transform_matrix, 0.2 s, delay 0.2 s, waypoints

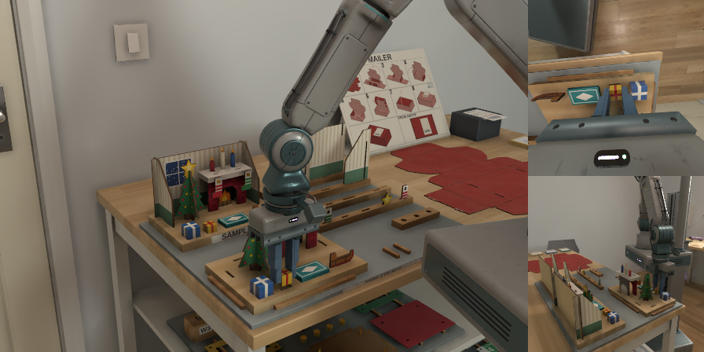R 220 446 53, 0 0 -100, -31 95 0, 20. Camera -577 711 549, 90 -26 -36, -27 -96 1
matrix: -0.949 -0.315 0.001 0.220 -0.315 0.949 -0.001 0.446 -0.001 -0.002 -1.000 0.053; gripper: 0.020

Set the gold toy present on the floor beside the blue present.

matrix: -0.949 -0.314 0.001 0.220 -0.314 0.949 -0.001 0.446 -0.001 -0.002 -1.000 0.054; gripper: 0.013
